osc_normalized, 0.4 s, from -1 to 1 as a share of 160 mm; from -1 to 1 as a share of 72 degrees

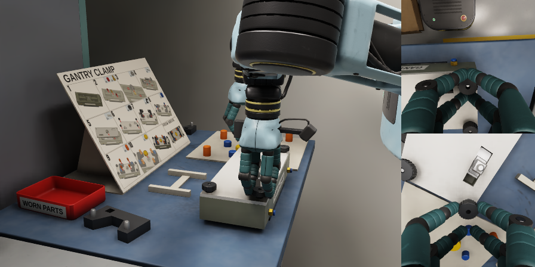R 433 -158 93, 3 -3 -100, 86 50 1, 21, tips 19 -18 131, 19 19 131, -19 10 128, -19 -9 128. L 329 147 78, 0 0 -100, 5 100 0, 0, tips 19 5 130, 19 -7 131, -19 -6 131, -19 6 131. Base. Camera 200 834 370, 32 -91 -26, -94 -33 0

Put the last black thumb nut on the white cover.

[0.000, -0.001, -0.053, -0.008, -0.006, -0.002, 0.90, 0.000, 0.000, 0.000, 0.000, 0.000, 0.000, 0.000, 0.000, 0.000, 0.000, 0.000, 0.000, 0.000, 0.000, 0.000, 0.000, 0.000, 0.000, 1.00, 0.000, 0.000, 0.000, 0.000, 0.000, 0.000, 0.000, 0.000, 0.000, 0.000, 0.000, 0.000, 0.000, 0.000, 0.000]
